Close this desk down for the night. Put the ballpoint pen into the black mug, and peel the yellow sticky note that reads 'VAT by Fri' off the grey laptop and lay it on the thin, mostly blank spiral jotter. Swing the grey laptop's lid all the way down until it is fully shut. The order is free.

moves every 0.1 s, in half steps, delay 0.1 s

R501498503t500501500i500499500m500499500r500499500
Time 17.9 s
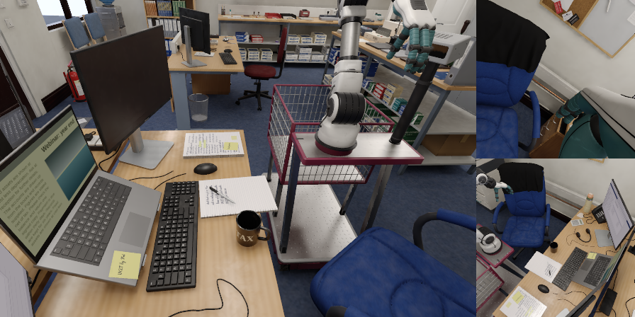C536 R605537411500600500506500400096t515488623i521606624m504606625r487607622e610508530

R499500504t500512501i500488501m500488500r500488500
R496504505t500512501i500485501
R496504505t500514500i500487500m500488500r500489500
Rt500513500i500488500m500488500r500488500
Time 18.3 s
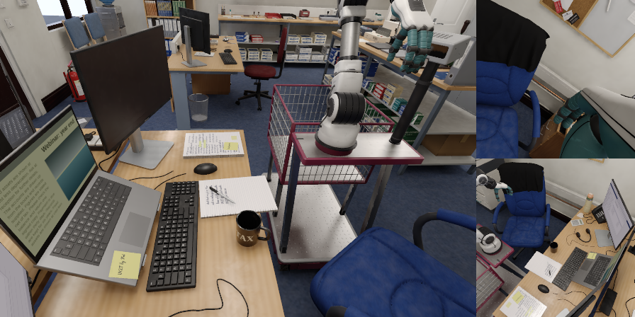C536 R605538411500600500506500400079t515500624i521592625m504595625r487595622e610508531

Rt500513500i500488500m500488500r500488500
R501496503t500514500i500488500m500488500r500488500
Rt500512500i500489500m500488500r500488500
Ri500495500m500490500r500490500
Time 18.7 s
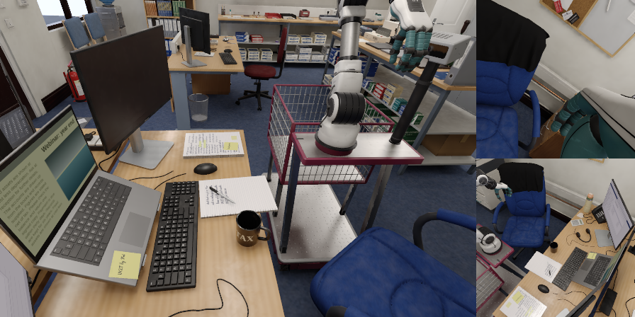C536 R604538411500600500506500400047t515516624i521577625m504580625r488580622e610508531

Rt500502500i500496500m500495500r500495500
R503496505t500498500i500499500m500499500r500497500
R504494506t500504499i500495499m500498499r500499500
Rt500502500i500499500m500499500
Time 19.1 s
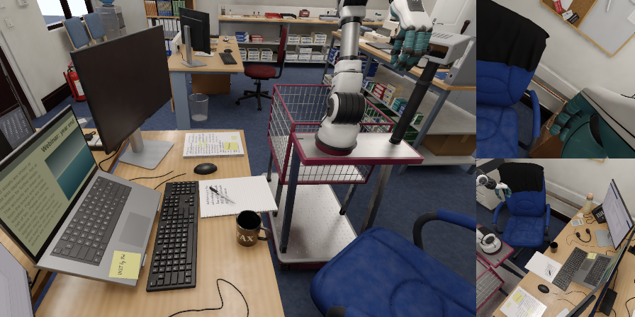C536 R604538411500600500506500400035t515521624i521571625m504572625r488572622e610508531

Rt500505500i500497500m500498500
R501498503t500499500i500501500m500501500
Rt500499500i500502500m499500500
R500498500m500501500
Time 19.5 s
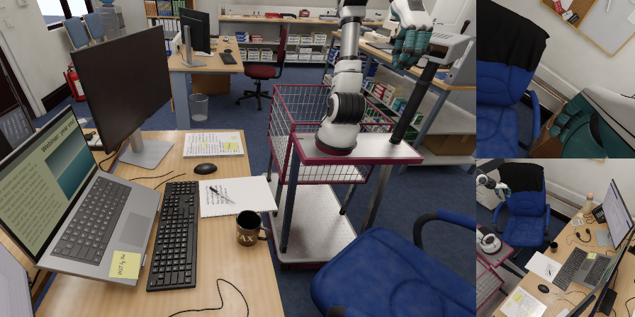C536 R605538411500600500506500400033t515523624i521570625m504572625r488572622e610508531

R493502496499504502500m500499500
R485506487501508504500
R478508478502510507500
R468512470501514509500
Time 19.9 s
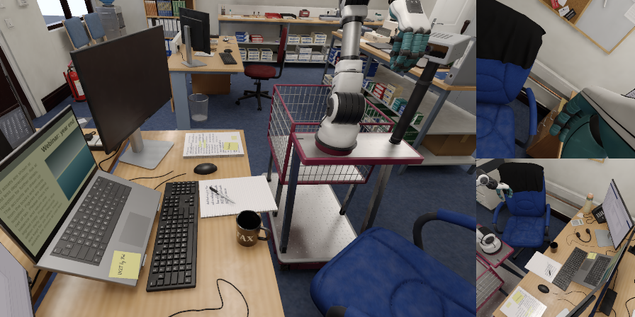C536 R601540408497600501501501400033t515523624i521571625m504571625r488572622e612506528

R455518464501518511500m500501500e528480459
R446524459502520513500e532476449
R435528455503522516500e528474440
R424532456503522516500e525474432
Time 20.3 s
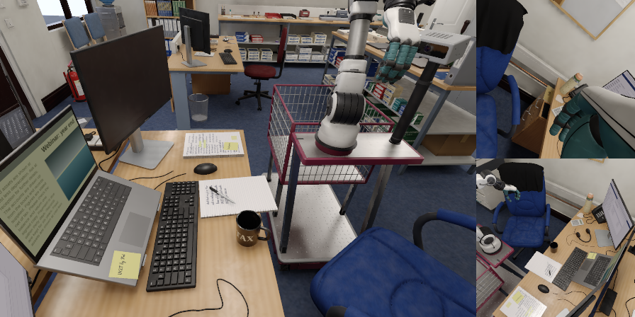C536 R591544400490599504488502401034t515523624i521571625m504572625r488572622e616503520

R411540456503524516500e520472422
R400546458505524516500e513474416
R388552463504524518500e503476408
R382556469505522516500e493478407
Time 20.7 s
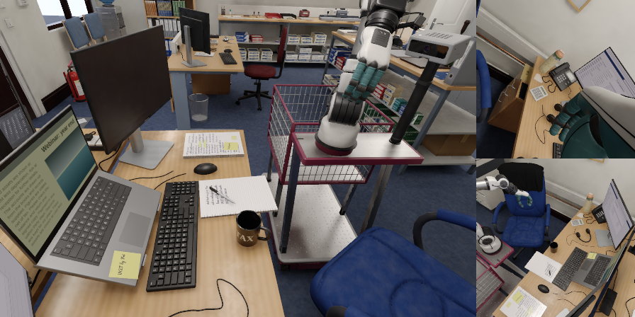C536 R570554390480597510471504404034t515523624i521571625m504572625r488572622e620497503

R373566477507520517500e480482401
R370572486508518515500e467486403
R370578497506518513500e453492406
R368588509505516510500e439496412
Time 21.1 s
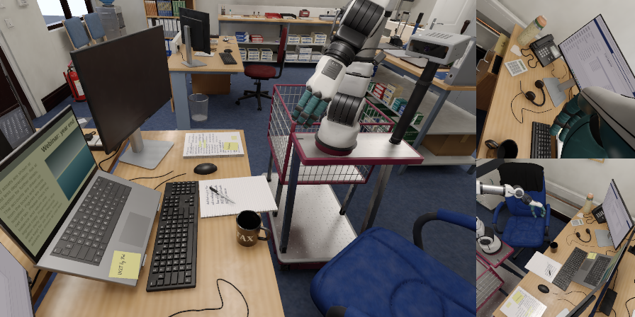C536 R541569385472594519456505410034t515523624i521571625m504572625r488572622e616493482

R369594520504514506500
R378596531503510503500
R386602540502508501500e407514444
R393608549499508497500e396520459
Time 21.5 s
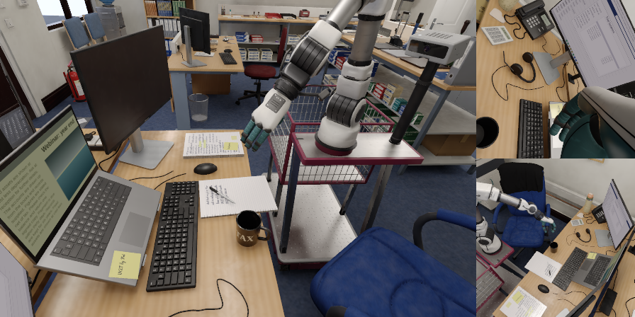C536 R513590390472592525448507415034t515523624i521571625m504572625r488572622e600493464

R403610558496508494500e391526472
R421606560494506492500e395530486
R432604564492506491500e395534499
R442600565489506490500
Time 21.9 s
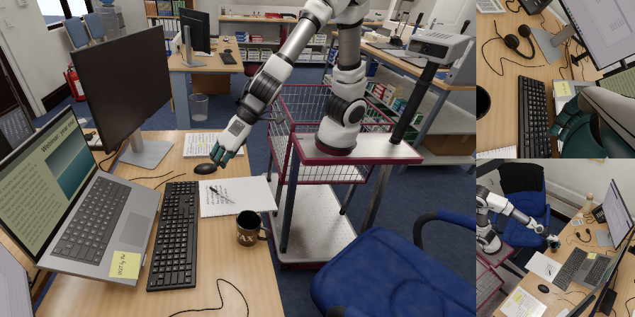C536 R494615402479595524443508418034t515523624i521571625m504572625r488572622e577498458

R458590562487504487500
R470584559487504487500
R477576556487506489500e425540528
R486568548485504489500e436538529
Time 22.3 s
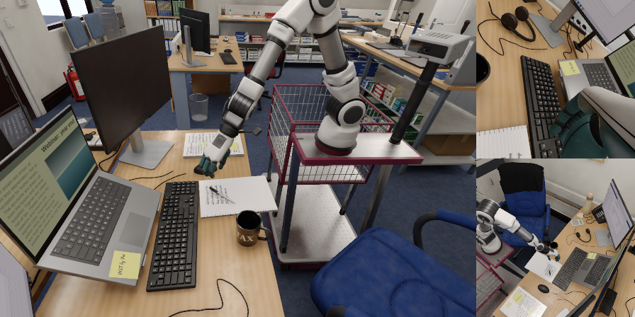C536 R485635414488598516441506419034t515523624i521571625m504572625r488572622e556507463

R492560544485504489500e441538537
R496548537486504491500e451534539
R500540532487504494500
R502532526489504494500
